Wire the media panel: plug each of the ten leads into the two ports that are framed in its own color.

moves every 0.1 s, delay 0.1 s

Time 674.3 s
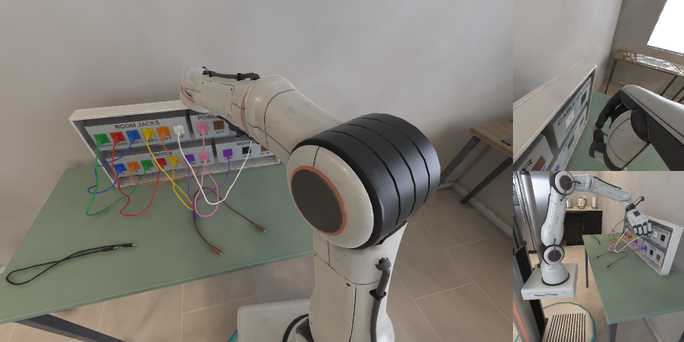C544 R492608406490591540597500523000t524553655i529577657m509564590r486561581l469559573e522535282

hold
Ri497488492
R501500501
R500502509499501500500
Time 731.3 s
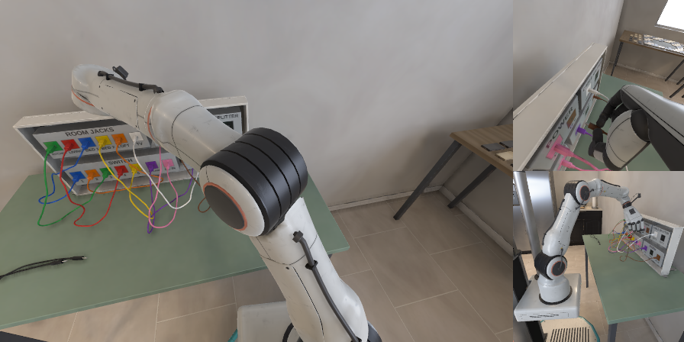C544 R433608392475591534596517524000t526554654i526580656m509564589r486561579l468560571e498546292

R498501515498498500500
R498500512l501500501
R499499508500500500500
R500498503
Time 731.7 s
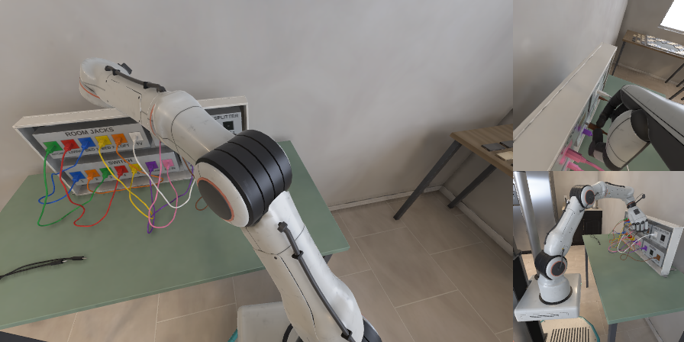C544 R431609397475592531595517525000t526554654i526580656m509564589r486561579l469560572e495550297

hold
hold
hold
R501499500
R500500500
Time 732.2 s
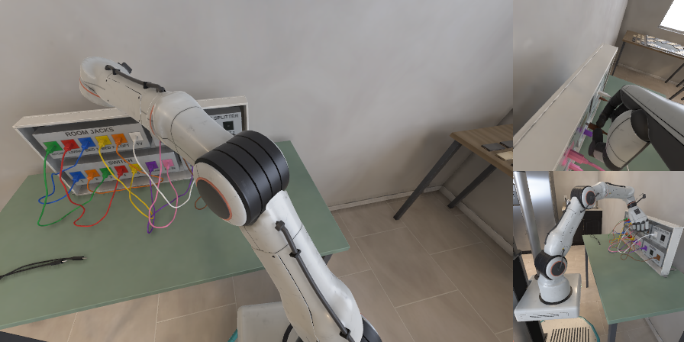C544 R431609397475592531595517525000t526554654i526580656m509564589r486561579l469560572e495550297

R500500501
R500499502
R501498502
R501498502
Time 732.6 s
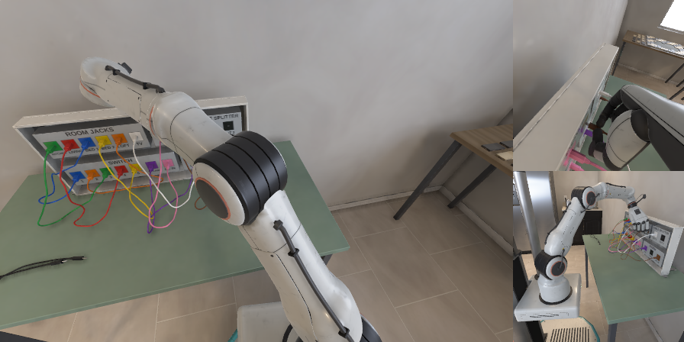C544 R431609398475592531595517524000t525554654i526580656m509564589r486561579l469560572e494551298

Rt502513494i503486492
Rt502516492i503484490
Rt503518490i504481488
Rt504521489i505479486
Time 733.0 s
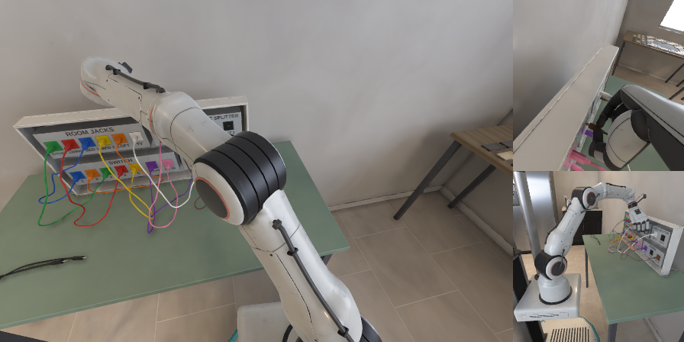C544 R431609399475592531595517524000t525554654i526580656m509564589r486561579l469560572e494551298

Rt504523487i505477484
Rt504524486i505476483
R501499500
R501499498
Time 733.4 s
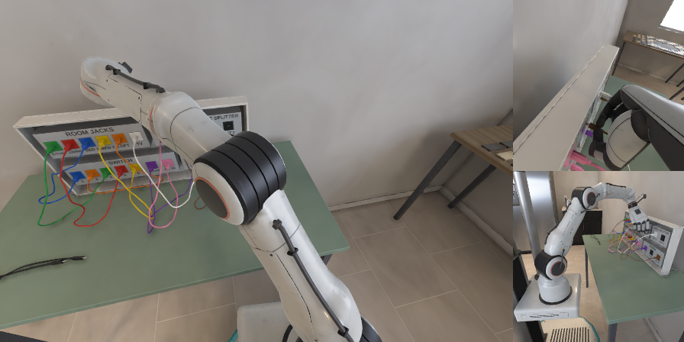C544 R431609399475592532595517524000t525554654i527580656m509564589r486561579l469560572e494551298

R501498496
R501497497t504522488i504477485
R501497499t503518490i503481487m500501498r499501499l500500499
R501498501t502514493i502484490m500501497r499502497l500501498
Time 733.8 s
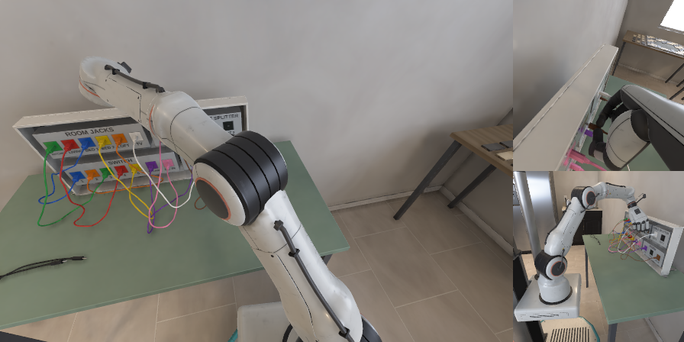C544 R431609398475592531595517525000t525554654i527580656m509564588r486561579l469560572e494551297

R501499501t502510495i502488493r500501498
R501499501t502510496i502489494m500500501l501500500
Rr500499501l501499501
R501498501t502511495i503488493l501499502
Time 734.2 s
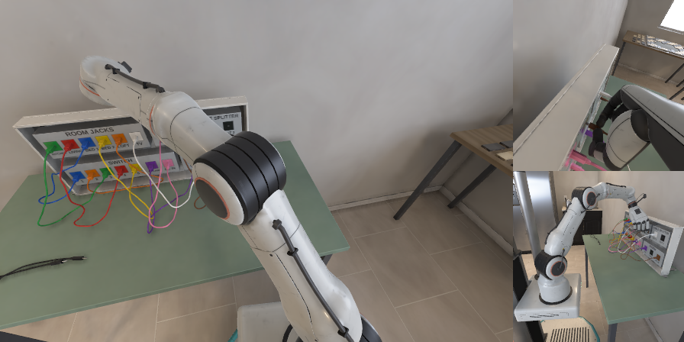C544 R431609399475592531595517524000t525554654i526580656m509565587r486562577l468560571e494551298

Rt502514493i503485491
R501499500t503517491i504483489m500499501r500500501
Rt503519490i504480487
Rt504521489i505479486
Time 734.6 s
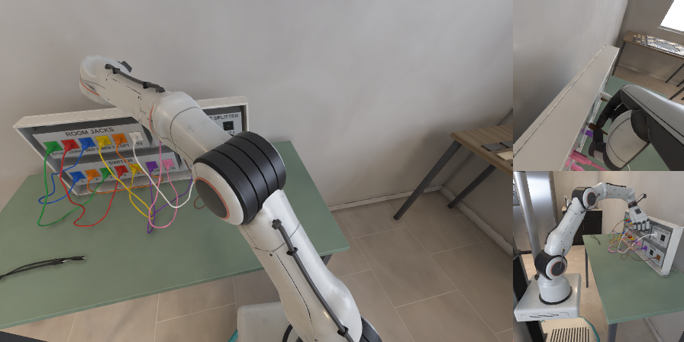C544 R431609399475592531595517524000t525554654i526580656m509564589r486561579l468560572e494551298

Rt504523488i505477485
R501498501t504524486i505476483
R501497502
R501496502i505476483
R502494503
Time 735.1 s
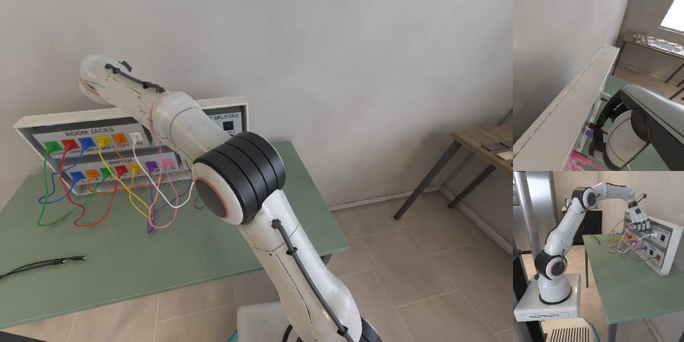C544 R431608399475592531595517524000t525555654i527580656m509564589r486561579l468560572e494552298

R502495504
R502497505
R501499505
R499499505
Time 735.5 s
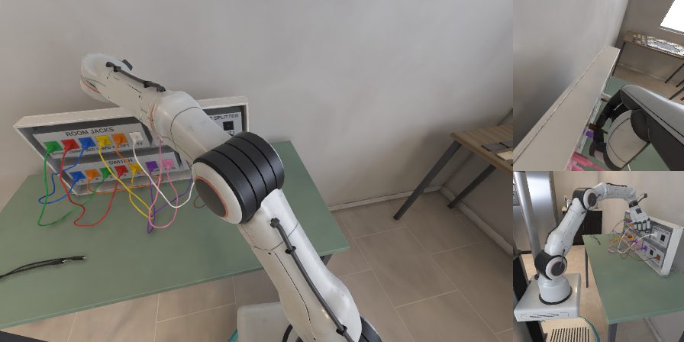C544 R431608400475592531595517524000t524554654i526580656m509564589r486561579l468560572e494552299

R498498505
R498496505
R499495506
R501495507t505524486i505476485
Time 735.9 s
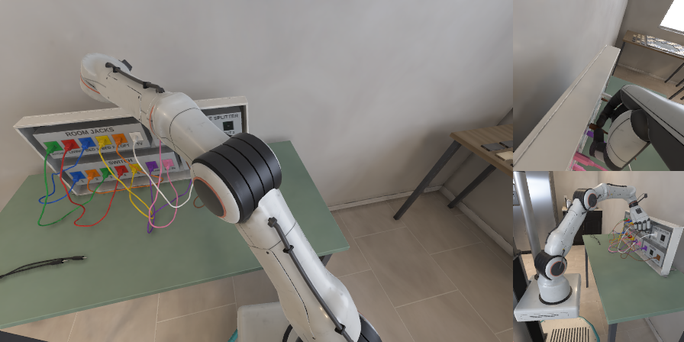C544 R430608401476592531596517524000t524555654i526581656m509564589r486561579l468560572e492553300

R502497504
R502498503
hold
R501498503
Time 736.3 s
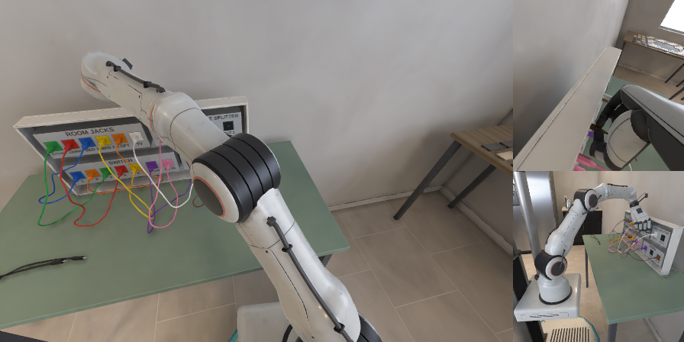C544 R430608401475592531596517524000t524555654i526580656m509564589r486561579l468560572e493553300

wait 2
R501498501
R502498499t504519490i504482489
R502498498t501507497i501493497
Rt500499500i500501500
hold
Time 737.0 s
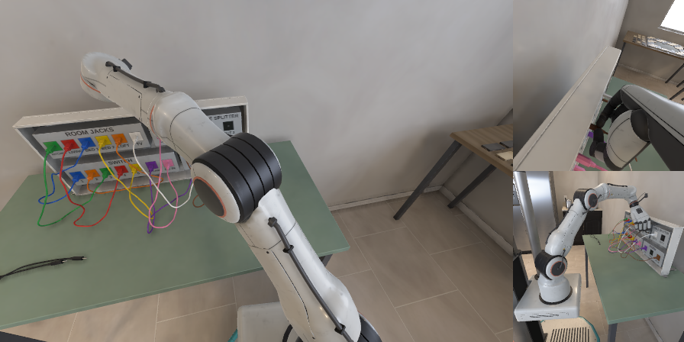C544 R431608401475592531595517524000t524554654i526581656m509564589r486561579l468560572e493553299

R501499499t500498500i500502500
Rt500498500i500503500
Rt500494500i499506500m500499503r500499502l500499502
Rt500494500m500499508r500500505l501496504
Ri499502500m500497510r500497508l502495506
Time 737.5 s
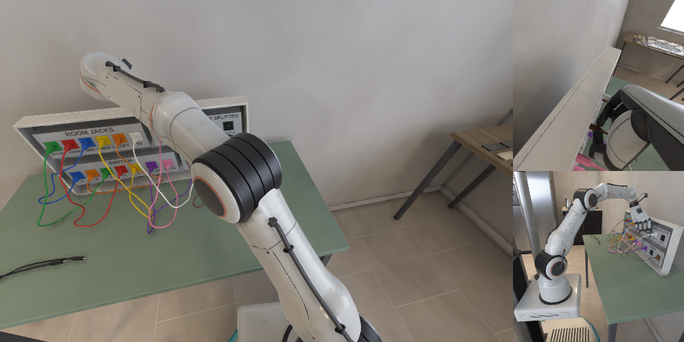C544 R430608401475592531595517524004t524549654i525586656m509563590r486561580l468559573e493553299

Rm500498510r500498504l501499506
R502497498t501498500i500501500m500500508r500496506l501500505
R504491493t501496500i500503500r500497505l501500503
R507485485m500501503l500500502
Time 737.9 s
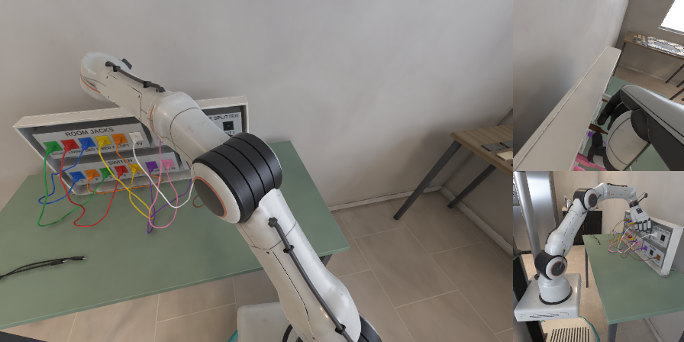C544 R431607400475592531595517524008t524546654i525588657m509561603r486557588l469556580e494552298

R511481473m500500502r500500503l500500503
R515481463501502499500r500501502
R523484459503507497500r500501502
R529488459504511496500l501500501
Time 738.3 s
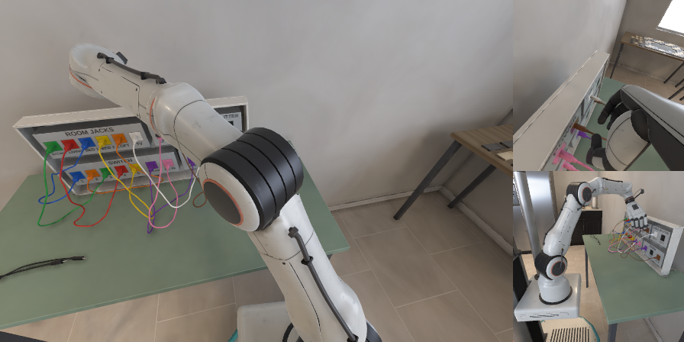C544 R436600388476591534596516523012t525542654i525590657m509561605r486556593l469556583e502543288

R531490461505512495500
R529491465504512494500
R524493471503511494500l500500501
R520494476502510495500
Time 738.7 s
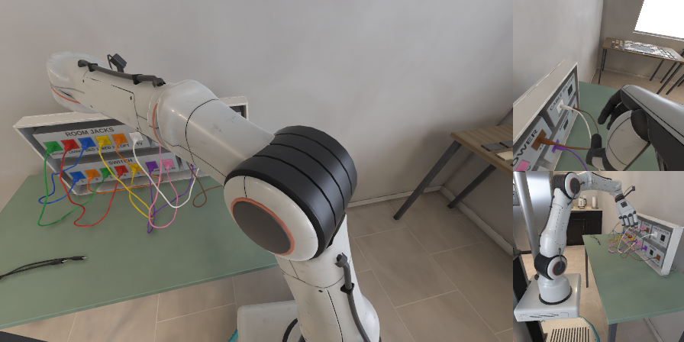C544 R449595373488589543599509508012t525542654i525590657m509561605r486557593l470556584e510538279

R517496481502508496500
R514497485501506497500
R508498491500504498500
R503499497
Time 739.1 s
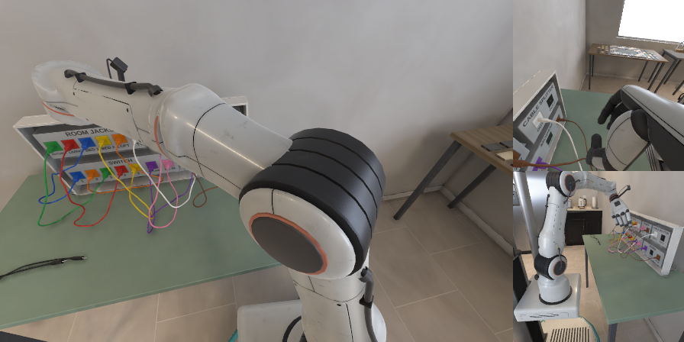C544 R456593366497588547600505498012t525542654i525590657m509561605r486557593l470556585e512536276

hold
hold
hold
hold
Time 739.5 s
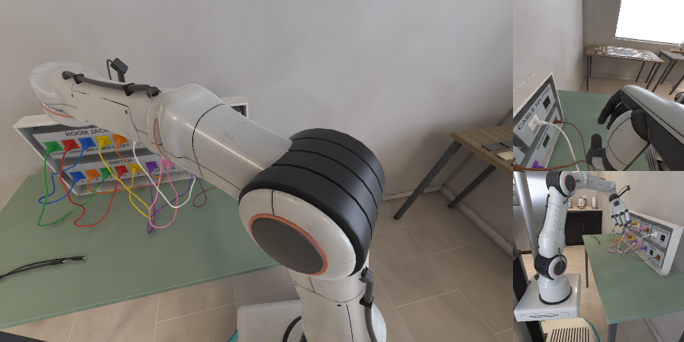C544 R456594366498588547600504497012t525542654i525590657m509561605r486557593l470556585e512536277

B500502500
B498507500
B496515500
B495523500
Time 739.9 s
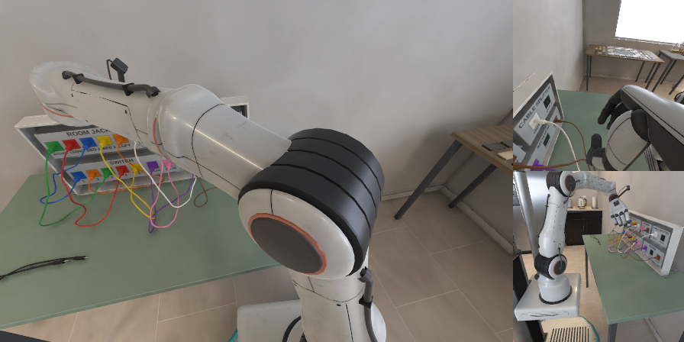C544 R456594366497588547600504497012t525542654i525590657m509561605r486557593l470556585e511537277

B493530500
B492536500
B490542500
B489549500
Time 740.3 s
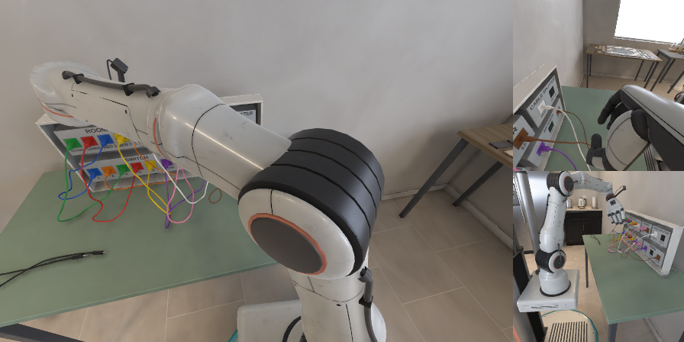C544 R456594366498588547600504497012t525542654i525590657m509561605r486557593l470556585e511537277

B487554499
B486558499
B486562500
B485565500
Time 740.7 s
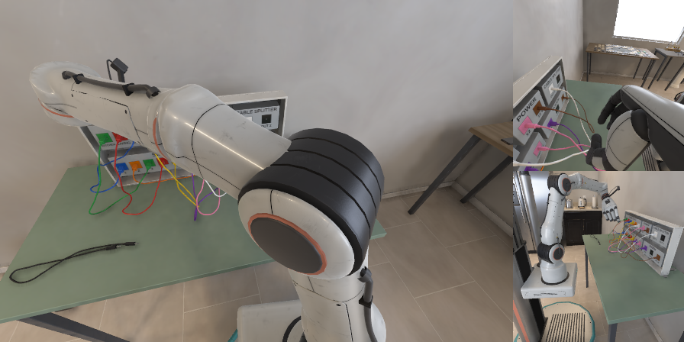C544 R456594366498588547600504497012t525542654i525590657m509561605r486557593l470556585e511537277

B484567500
B484569500
B484569500
B484568500
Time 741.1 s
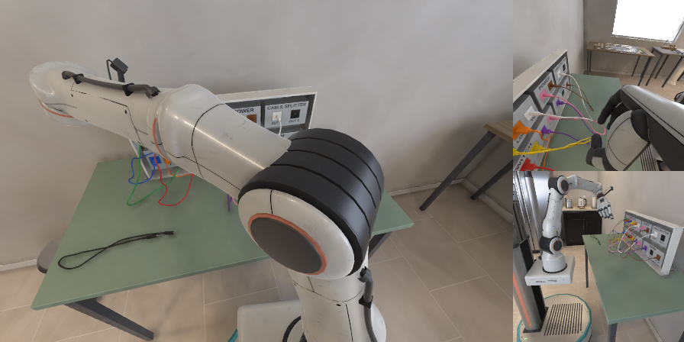C544 R456594366498588547600504497012t525542654i525590657m509561605r486557593l470556585e512537277

B484567500
B485566500
B486563499
B487557499
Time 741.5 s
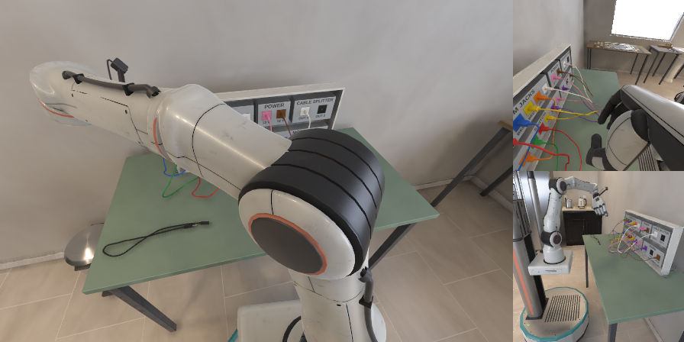C544 R456594366498588547600504497012t525542654i525590657m509561605r486557593l470556585e512536277

B487554500
B488549500
B490543500
B492536500
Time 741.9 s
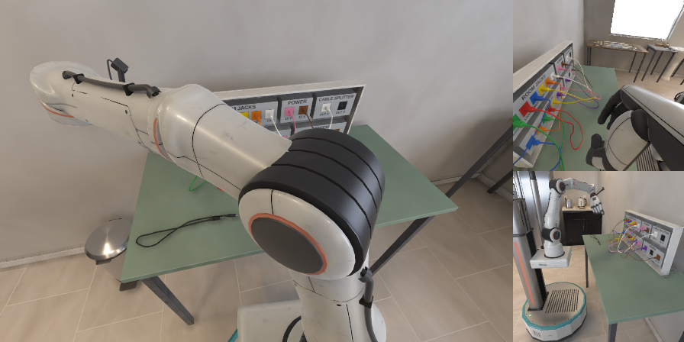C544 R456594366498588547600504497012t525542654i525590657m509561605r486557593l470556585e512536277

B493529500
R502499500 B495522500
B497515500
B498507500
